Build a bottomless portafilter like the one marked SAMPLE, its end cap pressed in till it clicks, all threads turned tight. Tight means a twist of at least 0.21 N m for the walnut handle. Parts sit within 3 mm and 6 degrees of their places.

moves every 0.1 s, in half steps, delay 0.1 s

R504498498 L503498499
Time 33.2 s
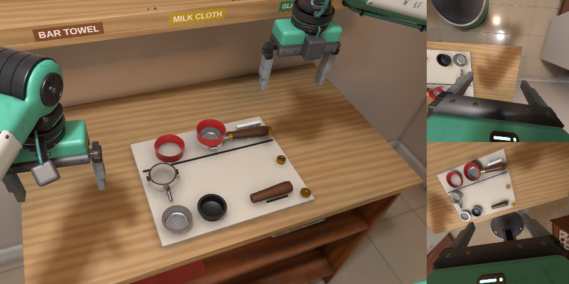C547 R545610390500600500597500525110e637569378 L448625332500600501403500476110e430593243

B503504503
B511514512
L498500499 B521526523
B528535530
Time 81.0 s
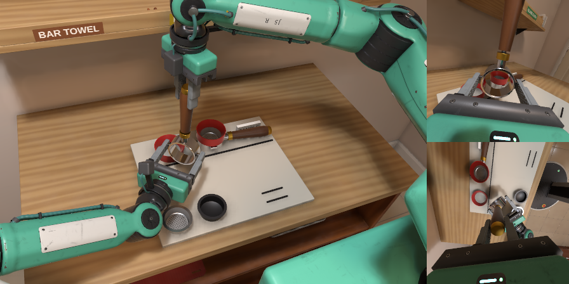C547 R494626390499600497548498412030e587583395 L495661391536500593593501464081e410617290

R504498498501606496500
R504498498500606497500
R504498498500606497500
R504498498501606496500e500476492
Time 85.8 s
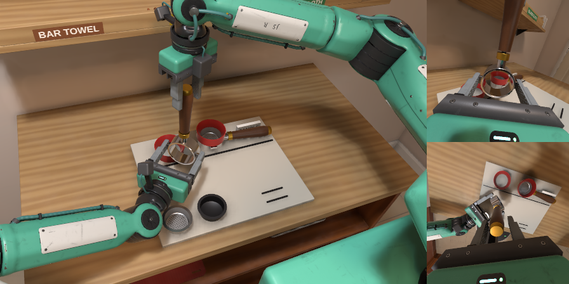C547 R494626390499600498550503586045e586590396 L494661391535500594594500465081e409617290

R504498498500434503500
R504498498501464501500
R504498498500488500500
hold
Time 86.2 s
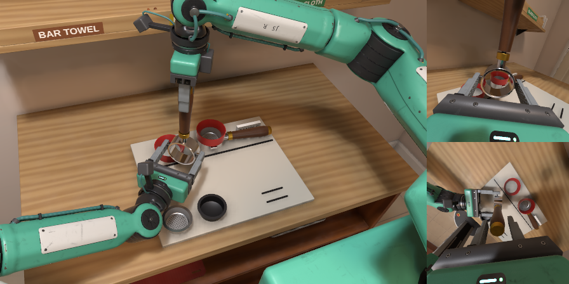C547 R494626390499600498511503599045e586591396 L494661391535500594594500465081e409617290

R501498499500500500500
hold
R504496498500500500460
R504496498500500500460
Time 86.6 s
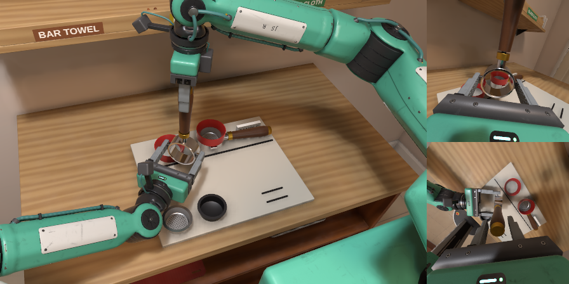C547 R494626390499600497511503599045e585591396 L494661391535500594594500465081e409617290

R504498498500500500461
hold
R501498499500506500500
R501498499500528500500
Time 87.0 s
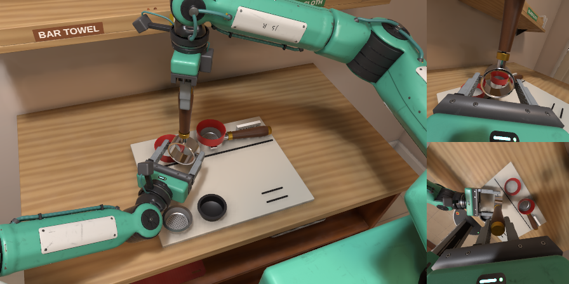C547 R494626390499600497511503599030e585591396 L494661391535500594594500465081e409617290

R503498497500552500500
R504498498501578499500
R503498500501598499500
R503498500500606497500
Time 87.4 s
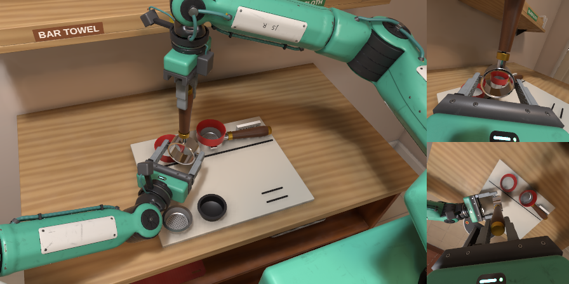C547 R494626389499600497555503583030e586590396 L494661391535500593593500465081e409617290

R503498500500606497500
R503498500501606499500
R504498498501608499500
R504498498500608497500e500484497
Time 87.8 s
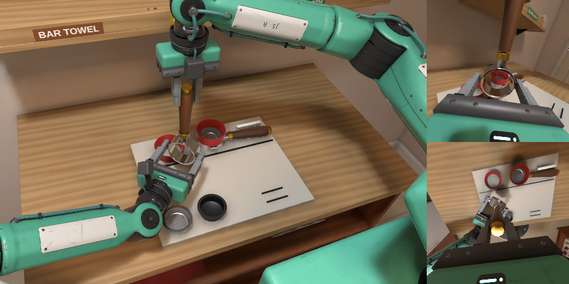C547 R494626389498600498600502506030e586588396 L494661391536500593593500464081e410617290

R503498500500606497500
R503498500500606497500
R504498498500606497500
R506498500500606497500
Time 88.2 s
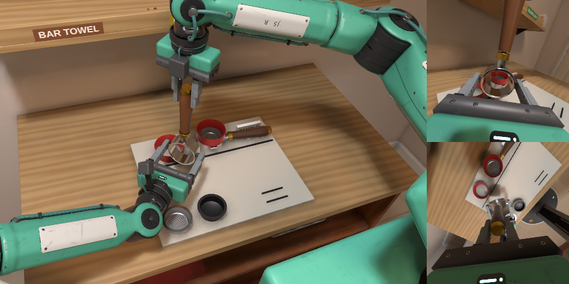C547 R493626390499600498579500439030e587585396 L494661391536501593593501464081e410617290

R504498498500608497500
R504498498500608497500
R504498498501606496500
R504498498500608497500
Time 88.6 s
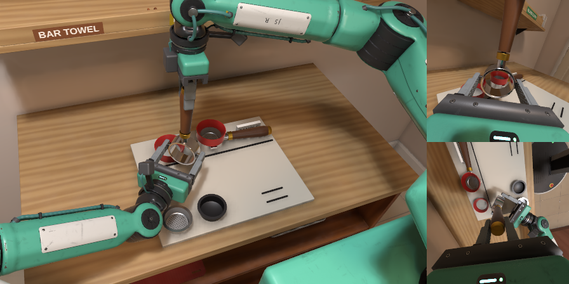C547 R494626390499600498510498401030e587582395 L495661391536500593593501464081e410617290

R504498498500606497500
R504498498500604497500
R503498497500604497500e498480493
R503498497501608496500
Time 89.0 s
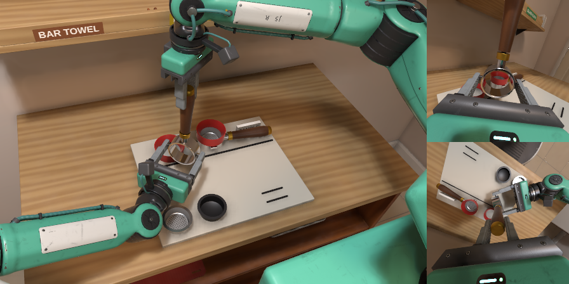C547 R494626390499600497434497425030e588578394 L494661391536500593593501464081e410617290

R504498496501606496500
R504498498500604497500
R504498498500606497500
R504498498501608496500
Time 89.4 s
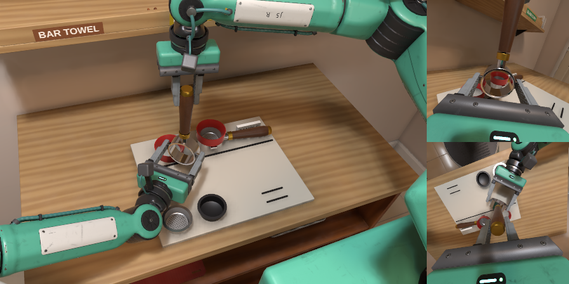C547 R494626390499600497400499496030e588573393 L494661391536499593593501464081e410617290

R503498497501608496500
R503498497500604497500
R503498497500604497500
R504498498499588499500
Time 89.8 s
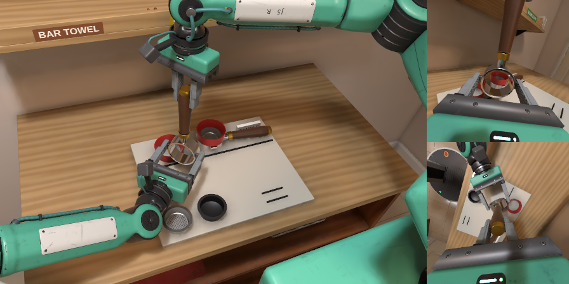C547 R494626390499600498429501570030e588568390 L494661391535499593593500465081e409618290

R504498498499566499515e495482490
R504498498499536499500
R503498497500512500500
hold
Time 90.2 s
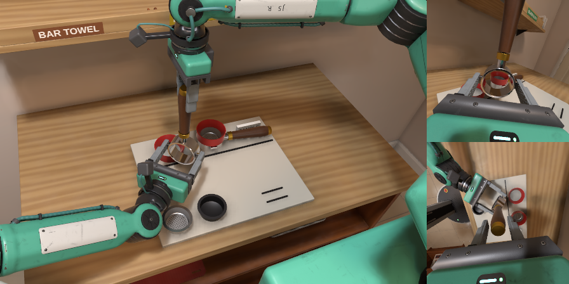C547 R494626390499600497463502593045e588565389 L494661391535500594594500465081e409617290

R503498500500496500500
R503498500500474500500
R504498498501446501500
R504498498501420501500
